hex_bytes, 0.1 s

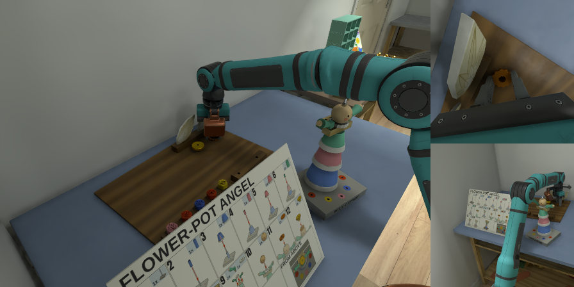R -4 564 837, 0 100 0, 100 0 6, 35. Base. Camera 586, 0 58 81, 100 -1 0

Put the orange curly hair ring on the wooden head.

7FC805792800800800BC2800800800
